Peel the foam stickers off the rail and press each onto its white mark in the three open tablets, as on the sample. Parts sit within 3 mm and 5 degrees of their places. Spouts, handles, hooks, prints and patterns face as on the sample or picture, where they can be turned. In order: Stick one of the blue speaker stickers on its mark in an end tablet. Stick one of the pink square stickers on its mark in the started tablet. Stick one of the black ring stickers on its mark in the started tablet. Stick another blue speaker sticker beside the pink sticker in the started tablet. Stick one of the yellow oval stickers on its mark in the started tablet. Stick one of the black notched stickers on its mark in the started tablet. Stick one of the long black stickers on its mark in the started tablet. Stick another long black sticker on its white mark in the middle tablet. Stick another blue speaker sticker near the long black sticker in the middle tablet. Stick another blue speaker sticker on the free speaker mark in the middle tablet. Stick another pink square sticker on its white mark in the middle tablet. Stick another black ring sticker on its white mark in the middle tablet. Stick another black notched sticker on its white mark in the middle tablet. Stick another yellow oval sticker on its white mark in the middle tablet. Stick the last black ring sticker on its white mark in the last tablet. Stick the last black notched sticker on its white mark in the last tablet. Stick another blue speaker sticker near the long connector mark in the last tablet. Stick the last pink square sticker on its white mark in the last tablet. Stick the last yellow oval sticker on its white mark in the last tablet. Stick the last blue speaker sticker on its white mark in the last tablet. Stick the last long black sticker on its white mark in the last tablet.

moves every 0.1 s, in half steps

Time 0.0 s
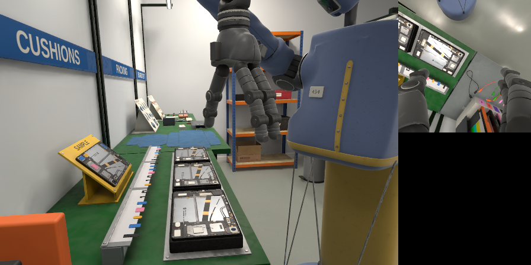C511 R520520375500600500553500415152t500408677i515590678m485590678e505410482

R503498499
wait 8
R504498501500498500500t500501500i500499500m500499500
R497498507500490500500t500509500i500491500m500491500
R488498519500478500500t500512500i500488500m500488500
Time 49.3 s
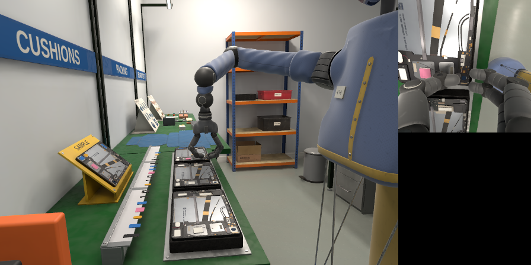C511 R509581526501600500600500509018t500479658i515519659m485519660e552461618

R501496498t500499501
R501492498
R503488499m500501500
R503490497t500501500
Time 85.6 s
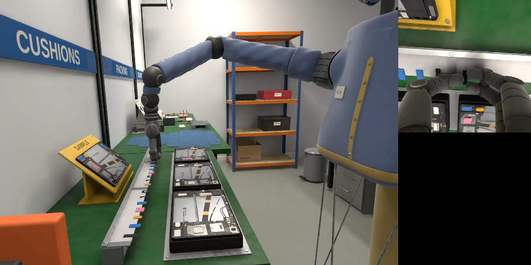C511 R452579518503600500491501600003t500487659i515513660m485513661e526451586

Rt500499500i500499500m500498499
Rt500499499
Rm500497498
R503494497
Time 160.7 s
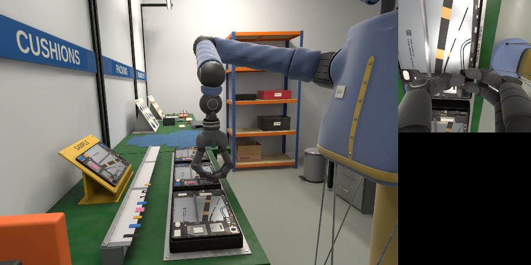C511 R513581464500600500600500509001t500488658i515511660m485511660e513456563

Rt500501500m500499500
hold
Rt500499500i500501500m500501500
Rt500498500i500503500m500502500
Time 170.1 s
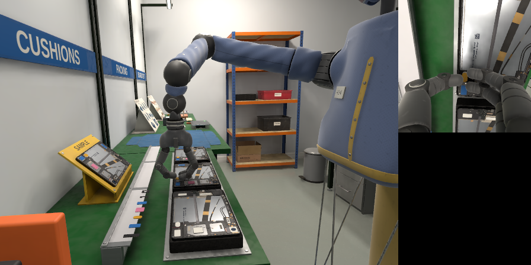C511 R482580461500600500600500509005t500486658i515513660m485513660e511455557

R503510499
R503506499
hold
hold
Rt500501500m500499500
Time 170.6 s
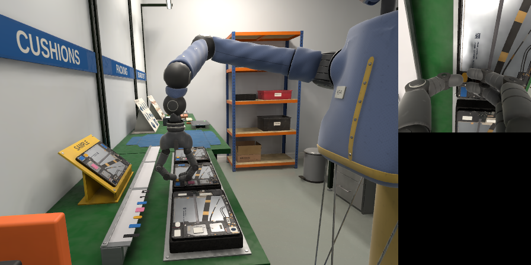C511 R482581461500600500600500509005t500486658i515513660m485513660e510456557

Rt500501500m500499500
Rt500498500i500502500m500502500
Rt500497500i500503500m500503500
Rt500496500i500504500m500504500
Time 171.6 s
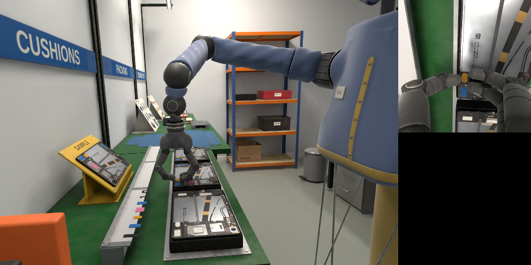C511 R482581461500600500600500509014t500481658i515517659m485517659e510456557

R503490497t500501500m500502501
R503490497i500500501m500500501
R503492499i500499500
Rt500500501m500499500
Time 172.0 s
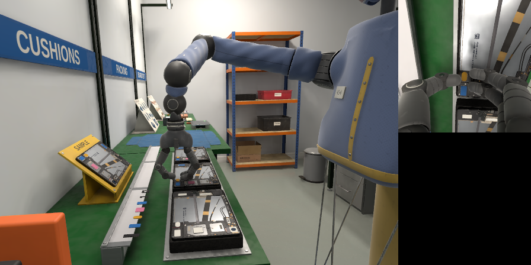C511 R482580461500600500600500509014t500482658i515518660m485518661e511455557

hold
hold
Rt500505500i500495500m500495500
hold
Ri500495500m500495500
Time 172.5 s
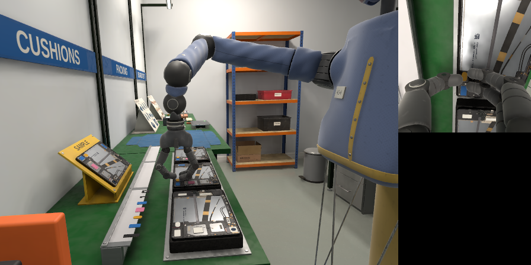C511 R482580461500600500600500509006t500486659i515514660m485514660e511455557

Rt500504500i500495500m500494500
Ri500495500m500494500
Rt500504500i500495500m500495500
Rt500501500i500499500m500499500
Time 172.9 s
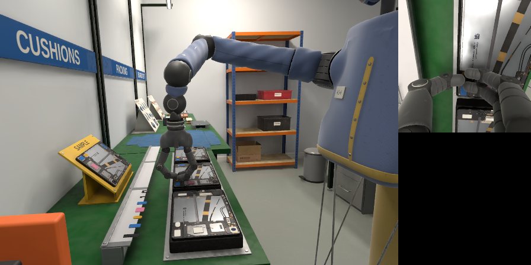C511 R482580461500600500600500509000t500489659i515508660m485508661e511455557

Rt500501499i500498499m500498499
R501500498t500501499m500498499
hold
R503504499
R503508499
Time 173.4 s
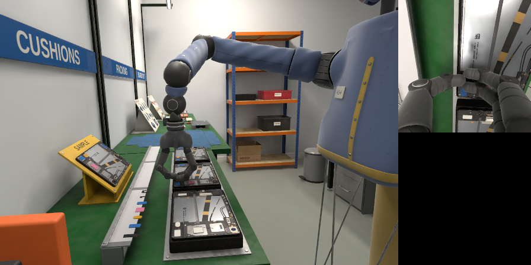C511 R482581461500600500600500509000t500490658i515507659m485506660e510456557

R503512499
R503518499t500501500
R503522499
hold
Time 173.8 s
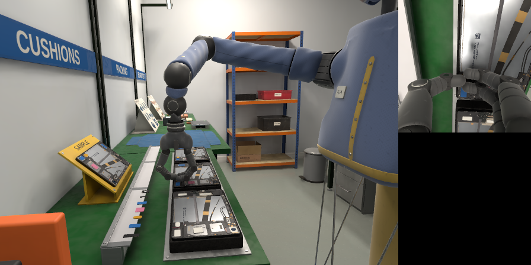C511 R482582461499600500600501509000t500490657i515507658m485506658e510457557

hold
R503502499e500498496
R501486496500498500500t500498502i500503502m500503502
R497476490500488500500t500492501i500508501m500509501
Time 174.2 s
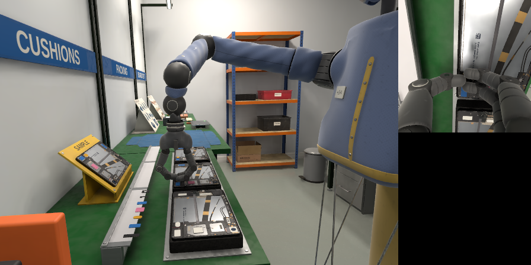C511 R482581460500600500600500510000t500490658i515508659m485507659e510455557

R493470484500476500500t500489501i500512501m500513501
R482472469500454500500t500491500
R469480458500432500500t500495500e491478451
R462486448500420500500e489476440
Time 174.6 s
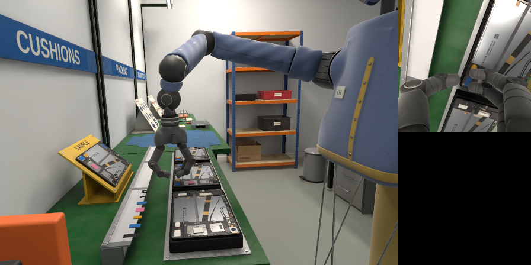C511 R478576454500600500590500543017t500479658i515519660m485519660e510450550

R459488445500416500500i500501500e489478435
R459492445500412500500e490482434
R459494445498412499500e492482428
R461494446498414499500
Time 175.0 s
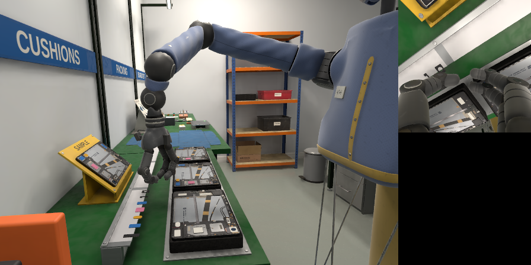C511 R468575442502600500544499590019t500479658i515520660m485520661e508445534

R464494449500420500500
R471498458500434500500
R479500470499454502500
R489500485499474502500
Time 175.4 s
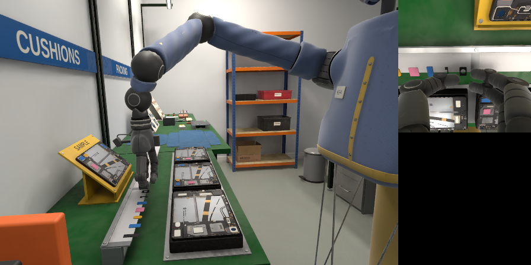C511 R461575433503600501495499600019t500479658i515520660m485520661e507442520

hold
hold
hold
R501508496
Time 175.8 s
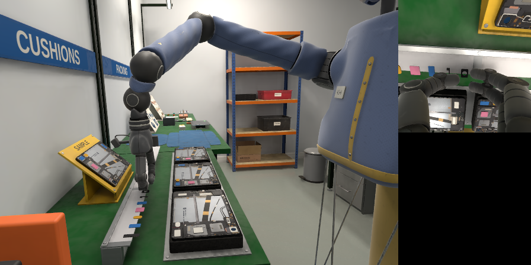C511 R460575433503600501491500600019t500479658i515520660m485520661e507442519

R501516496
R501518496
R501514498
R501510498
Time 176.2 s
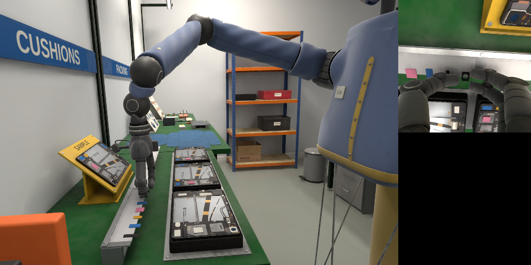C511 R460579432503600501491500600019t500479658i515520660m485520661e506444519

R501506498
hold
hold
Rt500505501i500496501m500494500
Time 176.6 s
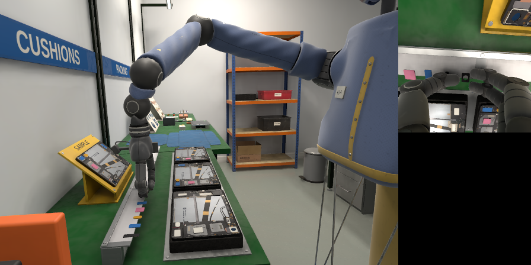C511 R460579432502600501491500600018t500479658i515520659m485519660e506445518

hold
Ri500496500m500494499
Rt500504500i500501500m500494499
Ri500501500m500494499
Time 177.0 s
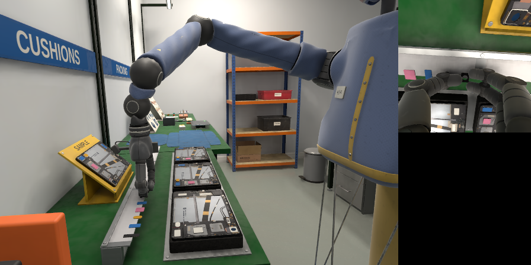C511 R460579432502600500491500600009t500484659i515517660m485514661e506445518

Rt500499500i500500501m500499499
Rt500500499i500498500m500498498
hold
R503496499i500498500m500497499
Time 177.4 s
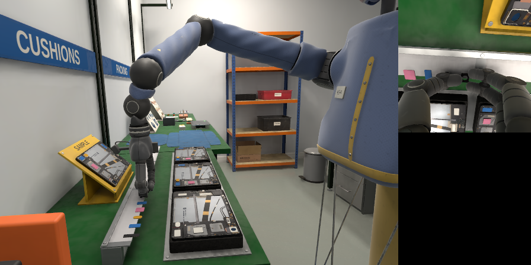C511 R460579432502600501491500600009t500484658i515516659m485514661e506445519

R503488499
R509480495500504500500
R519478486498510499500
R535482471500522500500
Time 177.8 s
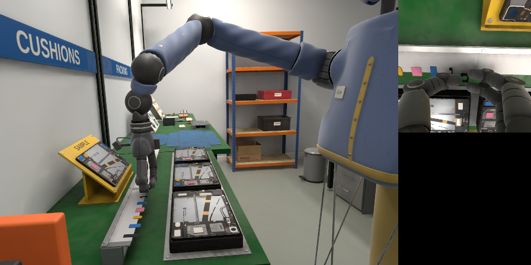C511 R463576430503600500497500600008t500483658i515515659m485513661e506444519

R555486453500538500500e498506484
R574486437500552500500
R587488427500562500500
R594490421500566500500
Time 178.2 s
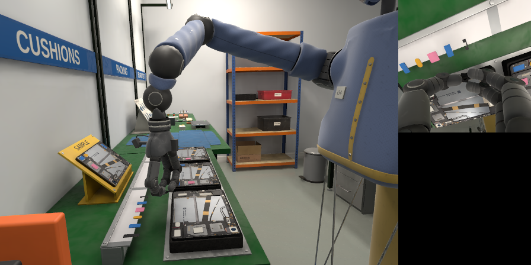C511 R479573416501600499538501592008t500483658i515515659m485513661e506445515

R596492420502568501500
R596494420502568501500e492524443
R594494419500566500500e496520440
R596496420500566500500
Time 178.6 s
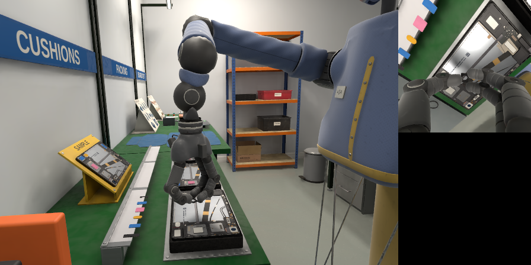C511 R500572399500600499579501561008t500483658i515515659m485513661e504450503

R596498420501568498500
R589496423501564498500e509504424
R579498432501556498500e517482425
R564496448500544500500
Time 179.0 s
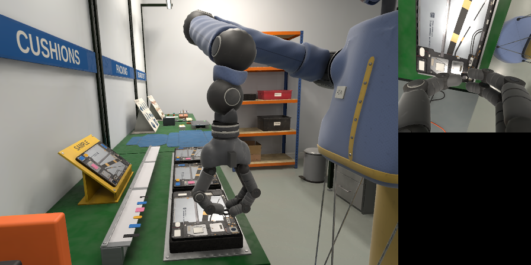C511 R519572383500600500598500520008t500483658i515515659m485513661e506450486

R542498465500530500500
R522498483500516500500
hold
R503498499
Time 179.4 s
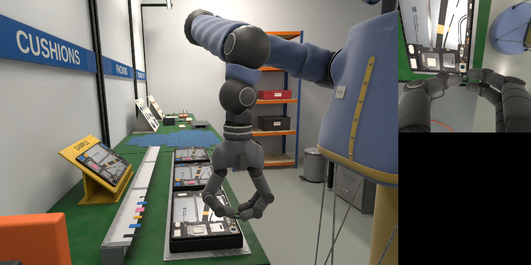C511 R523572380499600500600501509008t500483658i515515659m485513661e507451481

hold
hold
R499512504501498498500
R496524509501496498500
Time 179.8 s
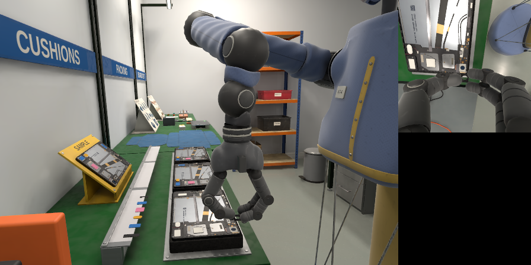C511 R522574380500600500599500510008t500483658i515515659m485513661e507452481

R494530510500496500500
R494528510500496500500
R497522507500496500500
R499516504
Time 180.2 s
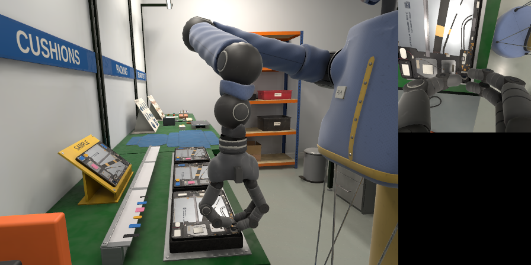C511 R521580382501600500599499513008t500483658i515515659m485513661e506456482

R502510501
R503506499
R503504499
hold
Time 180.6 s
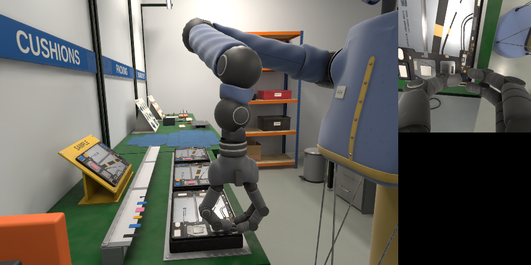C511 R521581382500600500599500513009t500483658i515515659m485513660e505458482

hold
Rm500499499
Rt500499500i500502501m500502500
Rt500496500i500504501m500505500
Ri500505500m500506500
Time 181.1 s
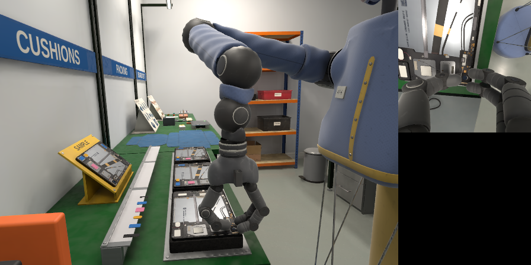C511 R521582382500600500599500513012t500481658i515516660m485515660e505458482

Rt500495501i500505501m500506501
Ri500504501m500506501
Rt500497501i500504501m500506501
hold
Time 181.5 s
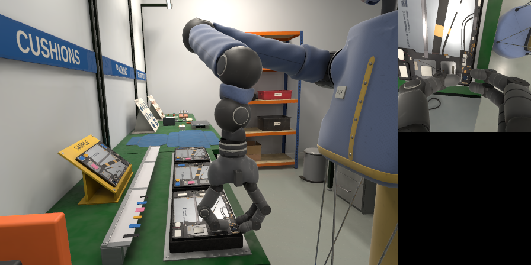C511 R521582382500600500599500513020t500478658i515520660m485521660e505458482

Rt500498501m500501500
Rm500499500
R503496499i500500501m500498500
R503490499t500499502i500499500
R500490500t500500501i500498500
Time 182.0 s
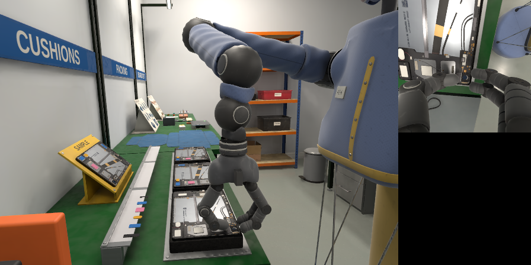C511 R521581382500600500599500513022t500477659i515521661m485520660e505457482

Rt500502500
R503496499
Rt500501499
hold
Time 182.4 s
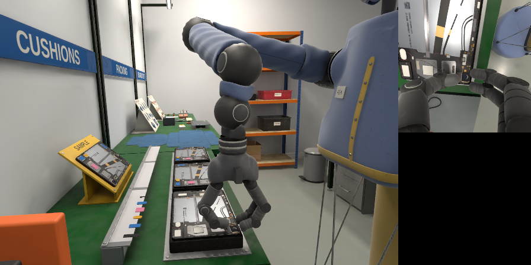C511 R521580383500600500599500513019t500478659i515520660m485520660e505457483

Rt500505500i500495500m500495500
hold
Ri500495500m500495500
Rt500504500i500495500m500495500
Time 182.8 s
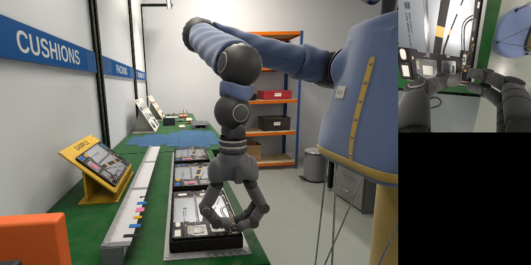C511 R521580383500600500599500513009t500483659i515515660m485515660e505457483

Ri500495500m500495500
Rt500504500i500495500m500495500
Rt500504500i500494500m500495500
Rt500504500m500495500
